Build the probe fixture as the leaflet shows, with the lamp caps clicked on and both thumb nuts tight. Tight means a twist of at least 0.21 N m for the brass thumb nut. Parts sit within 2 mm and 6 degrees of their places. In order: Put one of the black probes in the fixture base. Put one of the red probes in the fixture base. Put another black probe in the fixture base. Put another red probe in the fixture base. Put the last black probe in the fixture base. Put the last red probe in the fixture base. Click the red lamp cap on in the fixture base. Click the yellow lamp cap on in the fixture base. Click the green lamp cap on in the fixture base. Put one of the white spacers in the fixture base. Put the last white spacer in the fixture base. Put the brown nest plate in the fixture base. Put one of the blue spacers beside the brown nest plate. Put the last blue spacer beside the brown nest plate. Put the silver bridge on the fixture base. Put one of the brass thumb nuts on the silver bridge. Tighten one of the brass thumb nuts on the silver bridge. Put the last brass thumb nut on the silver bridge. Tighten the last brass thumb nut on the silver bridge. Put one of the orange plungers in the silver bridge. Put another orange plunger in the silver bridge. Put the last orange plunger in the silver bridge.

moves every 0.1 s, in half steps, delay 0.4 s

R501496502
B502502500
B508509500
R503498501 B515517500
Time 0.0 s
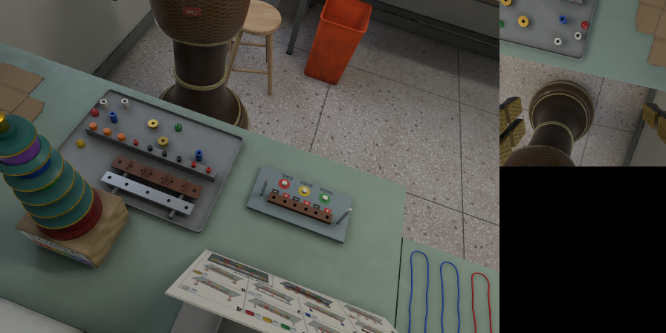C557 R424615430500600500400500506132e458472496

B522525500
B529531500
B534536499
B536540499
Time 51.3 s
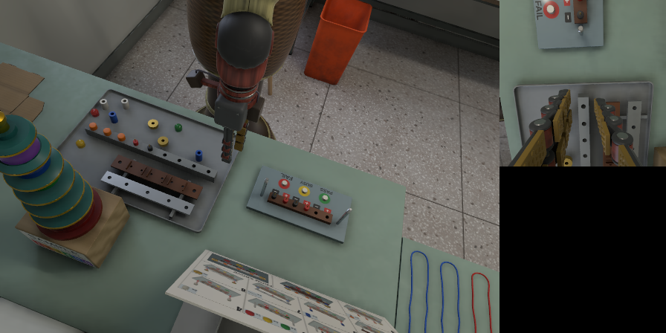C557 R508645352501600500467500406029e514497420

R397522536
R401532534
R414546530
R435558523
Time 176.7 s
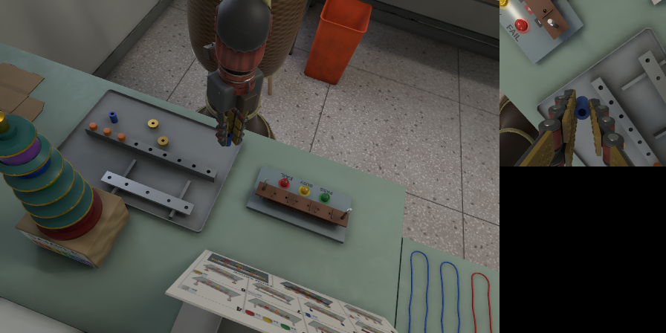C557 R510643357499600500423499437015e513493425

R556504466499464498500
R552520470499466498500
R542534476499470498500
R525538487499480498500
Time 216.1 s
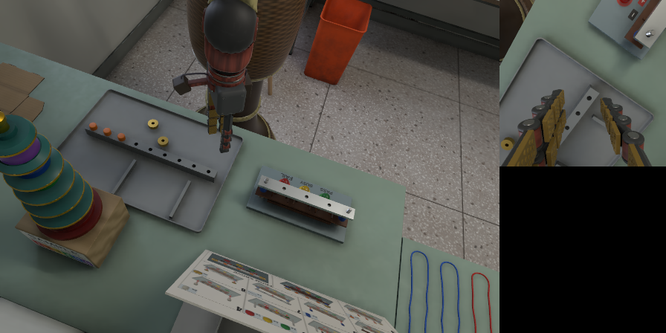C557 R502647361501600500533499406044e509494426

R422546537501474502500
R442558528499478503500
R465558519499484503500
R486548512501490502500
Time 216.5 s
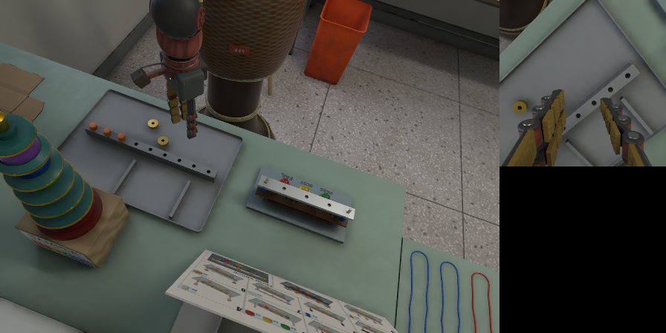C557 R482652372501600500555499416044e498495428

R497530504
hold
R503500501
hold
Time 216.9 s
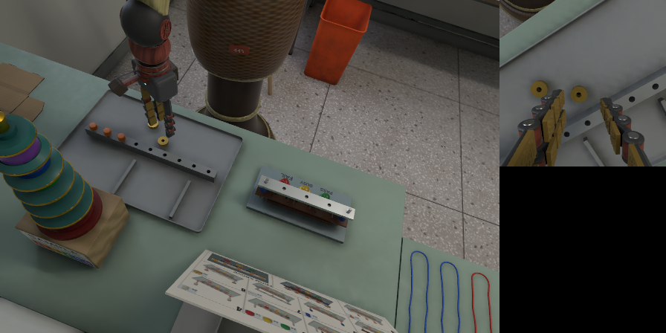C557 R469664378501600500568500427044e488503425

hold
hold
hold
R504498503
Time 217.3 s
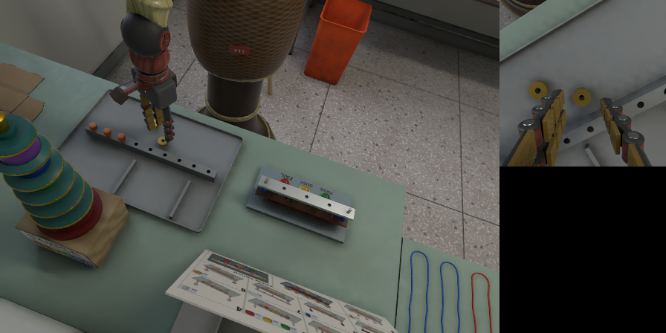C557 R468668378500600500569500428044e487506424

hold
hold
hold
R501504502
R498514501
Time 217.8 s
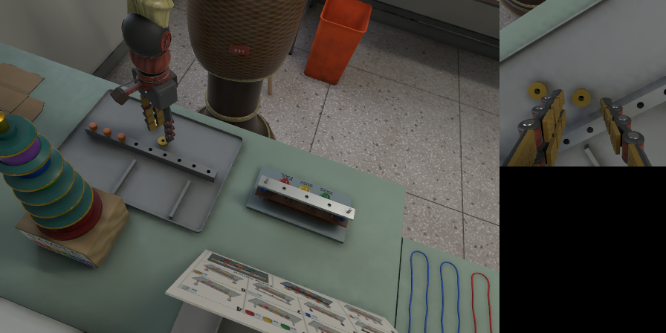C557 R469668378500600500569500428044e487506423

R496524502
R496528502
R499530503
R501526502
R501518502
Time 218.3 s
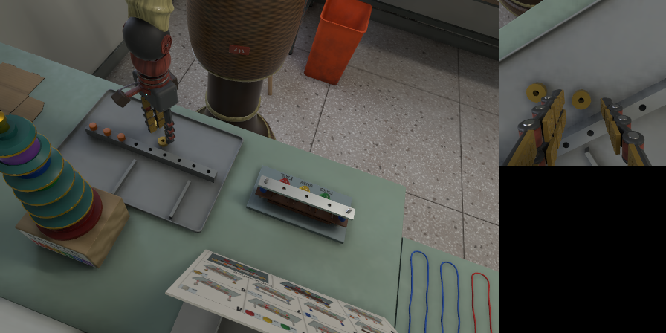C557 R468671378500600501569500428044e487508422

R501510502
hold
R501498502
hold
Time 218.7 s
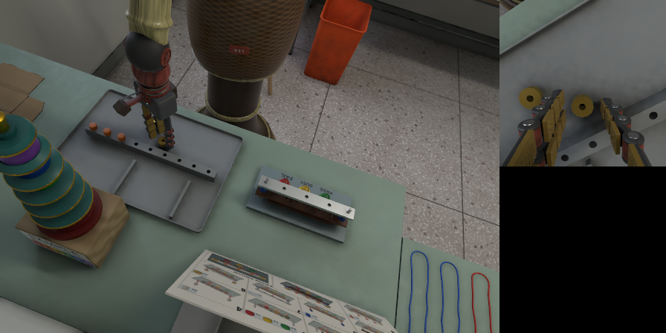C557 R468678378500600501569500428044e485513420

hold
R501498502500500500471
hold
hold
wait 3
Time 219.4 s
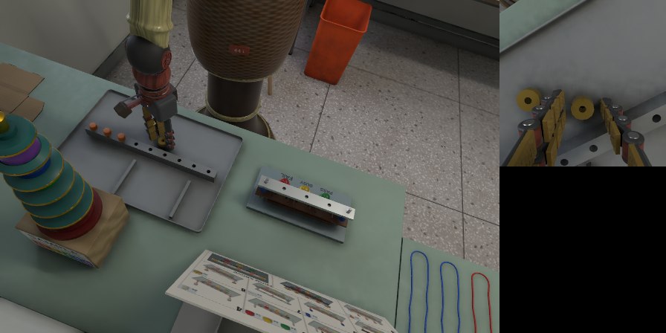C557 R468679378500600501569500428044e485514419

hold
hold
hold
hold
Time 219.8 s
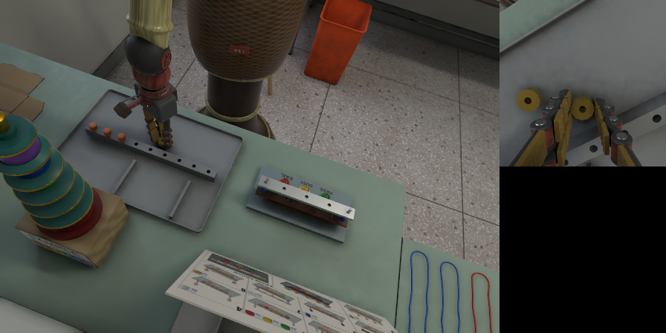C557 R468679378500600501569500428027e485515419

R501474502
R503450501
R504422498498496501500
R512408498500492500500
R529404487500488500500
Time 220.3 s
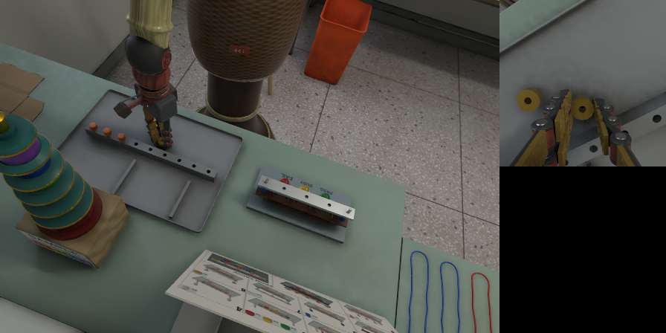C557 R468679378500600501569500428026e485515419

R549412477502486499500
R569426464502482499500
R585442455502480499500
R595458452502480499500
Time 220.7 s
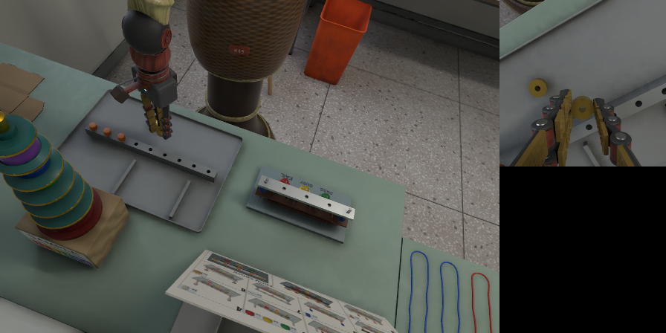C557 R469664378500600499571500430026e488503425

R597468453501480497500
R599478452499478498500
R600484449499478498500
R600488449499478498500
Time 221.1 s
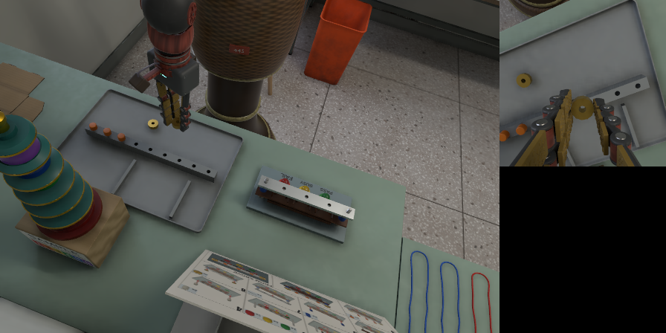C557 R482649370499600500579501439026e499494429

R600492449499480498500
R600498449499480498500
R596508454499482498500
R581524460498484496500
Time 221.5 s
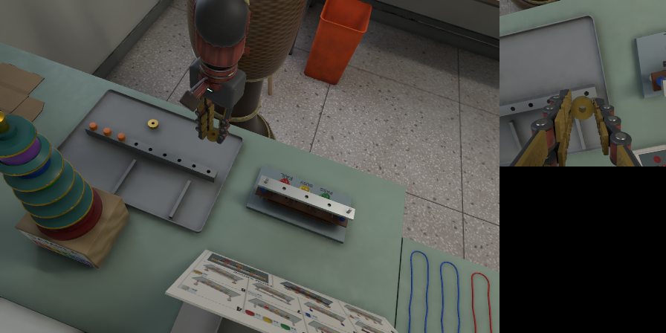C557 R503644359499600501588501452026e511494426

R561536470498488496500
R534542482499492498500
R512536493
R499520503499498498500
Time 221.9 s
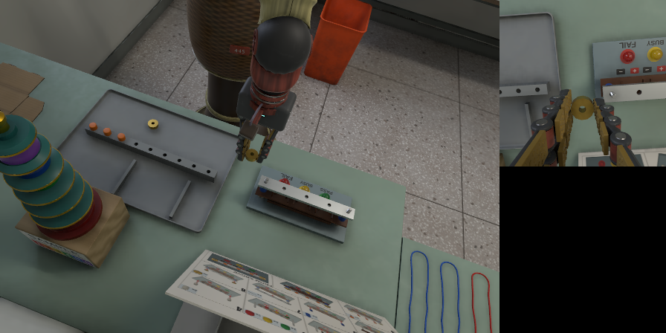C557 R525644348499600501594501466026e522498419

hold
hold
hold
hold
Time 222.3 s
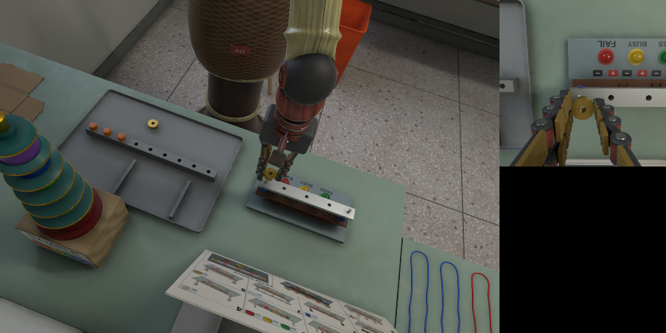C557 R534653343500600501596501472026e527506413

hold
hold
R496496502
hold
